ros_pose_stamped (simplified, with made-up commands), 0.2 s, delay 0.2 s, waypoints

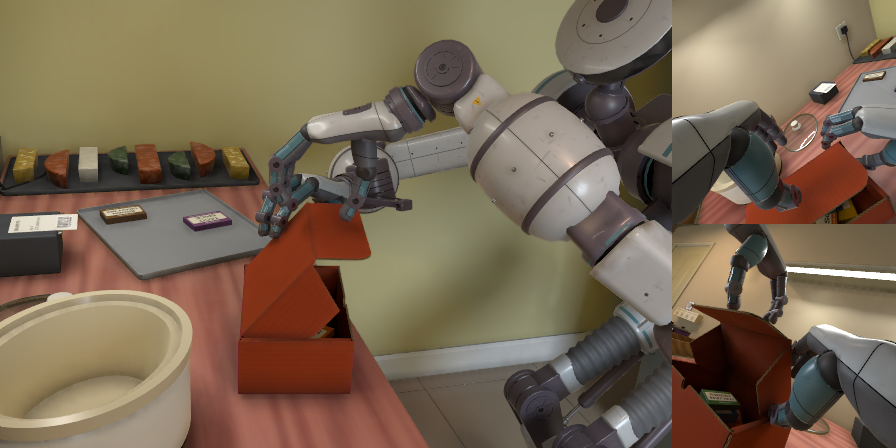R 787 81 130, 62 51 -59, 57 22 79, 55, tips 22 21 153, 30 96 154, 6 98 155. L 772 191 243, 24 -8 -97, -92 30 -25, 71, tips 21 -12 153, 30 -103 155, 6 -103 155. Base. Camera 1052 1159 613, -28 -88 -37, -96 28 5
right_pose: {position: {x: 0.7871, y: 0.0811, z: 0.1301}, orientation: {x: 0.460, y: 0.765, z: 0.423, w: 0.154}}
right_gripper: {position: 0.0550}
right_thumb: {thumb_x: 0.0219, thumb_y: 0.0212, thumb_z: 0.1529}
right_index: {index_x: 0.0300, index_y: 0.0957, index_z: 0.1543}
right_middle: {middle_x: 0.0061, middle_y: 0.0976, middle_z: 0.1546}
left_pose: {position: {x: 0.7717, y: 0.1912, z: 0.2427}, orientation: {x: -0.582, y: 0.803, z: -0.102, w: 0.074}}
left_gripper: {position: 0.0706}
left_thumb: {thumb_x: 0.0215, thumb_y: -0.0124, thumb_z: 0.1531}
left_index: {index_x: 0.0298, index_y: -0.1033, index_z: 0.1547}
left_middle: {middle_x: 0.0057, middle_y: -0.1035, middle_z: 0.1548}
base: {forward: 0.0000, left: 0.0000, turn_left: 0.000}

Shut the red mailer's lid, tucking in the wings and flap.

right_pose: {position: {x: 0.7869, y: 0.0816, z: 0.1230}, orientation: {x: 0.460, y: 0.766, z: 0.423, w: 0.153}}
right_gripper: {position: 0.0702}
right_thumb: {thumb_x: 0.0199, thumb_y: 0.0032, thumb_z: 0.1529}
right_index: {index_x: 0.0290, index_y: 0.0908, index_z: 0.1544}
right_middle: {middle_x: 0.0061, middle_y: 0.0974, middle_z: 0.1538}
left_pose: {position: {x: 0.7736, y: 0.1907, z: 0.2407}, orientation: {x: -0.577, y: 0.807, z: -0.104, w: 0.071}}
left_gripper: {position: 0.0705}
left_thumb: {thumb_x: 0.0215, thumb_y: -0.0129, thumb_z: 0.1538}
left_index: {index_x: 0.0298, index_y: -0.1036, index_z: 0.1547}
left_middle: {middle_x: 0.0057, middle_y: -0.1036, middle_z: 0.1548}
base: {forward: 0.0004, left: -0.0001, turn_left: 0.000}
